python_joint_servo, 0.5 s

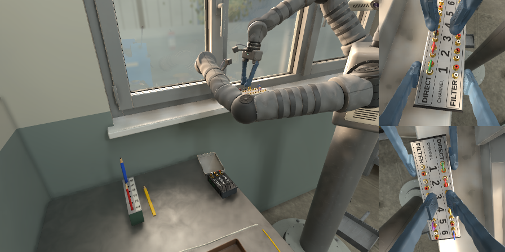R joints 146 -2 -140 94 -37 60 153, 497 43 1120, 9 13 -99, 85 -53 0, 16. L joints 76 35 -60 80 158 -122 150, 525 106 1063, -35 -56 -75, -84 54 0, 74. Camera 137 1042 1428, 52 -71 -47, -82 -57 -5
right.servo_j([2.553, -0.041, -2.441, 1.632, -0.640, 1.045, 2.665])
right.gripper.move(0.016)
left.servo_j([1.319, 0.606, -1.054, 1.402, 2.758, -2.137, 2.618])
left.gripper.move(0.074)

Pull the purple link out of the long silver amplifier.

right.servo_j([2.669, 0.045, -2.445, 1.876, -0.623, 0.934, 2.738])
left.servo_j([1.299, 0.606, -1.054, 1.409, 2.733, -2.128, 2.609])
left.gripper.move(0.065)
